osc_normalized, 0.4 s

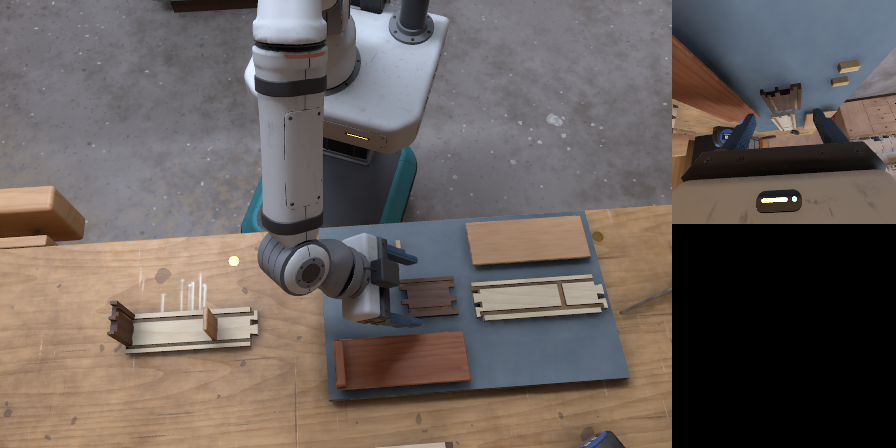R 477 281 69, -26 66 -71, -95 -31 5, 83. Camera 745 256 869, -39 -13 -91, -30 95 0

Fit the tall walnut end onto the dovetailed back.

[-0.024, 0.050, -0.007, 0.015, -0.056, 0.069, -0.50]
